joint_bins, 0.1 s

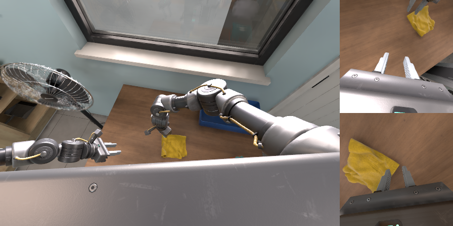R joints 59 -9 -116 61 -58 -18 31, 412 24 54, 0 0 -100, 74 67 0, 32. L joints 38 66 -98 119 -13 -19 59, 306 264 145, 22 -51 -83, -79 -59 16, 41. Torso joints 936. Base. Camera 116 -3 854, 48 -3 -88, -6 -100 0

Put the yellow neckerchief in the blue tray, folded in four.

128 129 128 129 128 128 128 73 128 127 128 128 128 128 128 96 128 128 128 128
